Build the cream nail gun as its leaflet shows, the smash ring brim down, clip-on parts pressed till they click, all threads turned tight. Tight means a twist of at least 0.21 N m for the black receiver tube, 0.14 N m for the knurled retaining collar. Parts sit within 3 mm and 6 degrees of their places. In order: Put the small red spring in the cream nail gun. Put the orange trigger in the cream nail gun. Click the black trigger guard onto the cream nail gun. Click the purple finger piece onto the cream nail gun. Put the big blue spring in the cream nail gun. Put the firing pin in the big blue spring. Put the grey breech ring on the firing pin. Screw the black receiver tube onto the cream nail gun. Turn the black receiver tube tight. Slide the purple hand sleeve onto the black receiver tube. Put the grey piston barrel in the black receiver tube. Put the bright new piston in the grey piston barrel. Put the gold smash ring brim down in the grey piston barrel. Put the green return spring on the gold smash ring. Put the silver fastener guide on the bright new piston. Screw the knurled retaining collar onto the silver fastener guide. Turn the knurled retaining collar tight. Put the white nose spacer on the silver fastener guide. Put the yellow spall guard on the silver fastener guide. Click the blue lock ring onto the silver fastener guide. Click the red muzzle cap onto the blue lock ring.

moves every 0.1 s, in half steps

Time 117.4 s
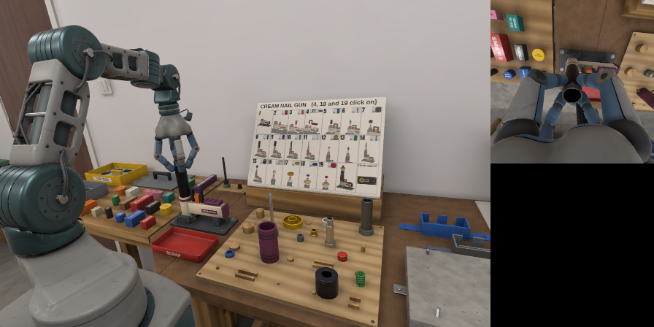C519 R439571459500600500532500405030t500476657i524500657m500525657r475500657e416491392

R499498498500566500500
R499498498500526500500t500515493i476499487m501475487r523499488
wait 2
R499500498t500511495i481500491m500481491r517500492
Rt500504499i493500498m500493498r506500498
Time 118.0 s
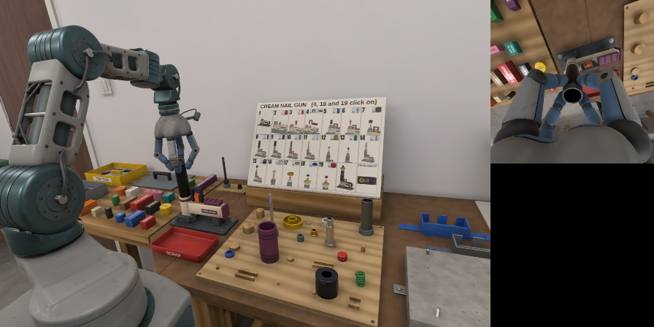C519 R439571459500600500505500400030t500476657i524500657m500525657r476500657e416491392

Rt500499500i501500500m500501500r499500500
Rt500497500i503500500m500503500r497500500
Rt500495499i504500499m500505499r495500499
Rt500494500i505500499m500505499r494500500
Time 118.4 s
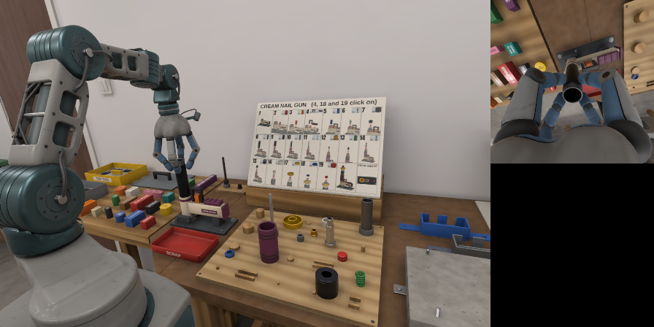C519 R439571459500600500503500400038t500472657i528500658m500529657r472500657e416491392

Rm500504500r496500500
Rr498500501
R500488500500498500500t500493500i508500500m500508500r492500500
R500468500500492500500t500493500m500507500
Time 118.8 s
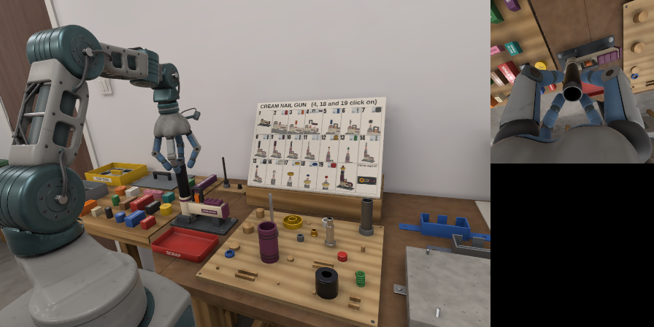C519 R439569459500600500504500400051t500465657i535500657m500535657r466500657e416491392

R501454498500484500500r494500500
R505450497500474500500
R513456488500468500500
R524462479500464500500
